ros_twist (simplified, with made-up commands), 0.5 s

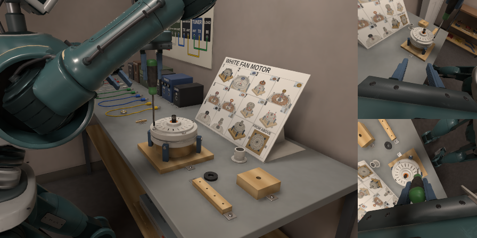R 341 -19 273, 1 0 -100, -96 28 -1, 29. L 325 230 193, 33 -77 -55, -92 -40 1, 48. Base. Camera 50 -731 436, 44 82 -36, 88 -47 0

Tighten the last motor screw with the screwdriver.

right_twist: {linear: {x: 0.005, y: 0.004, z: -0.003}, angular: {x: -0.01, y: 0.00, z: 2.20}}
right_gripper: {position: 0.001}
left_twist: {linear: {x: 0.000, y: 0.000, z: 0.000}, angular: {x: 0.00, y: 0.00, z: 0.00}}
left_gripper: {position: 0.048}
cmd_vel: {linear: {x: 0.000, y: 0.000}, angular: {z: 0.000}}
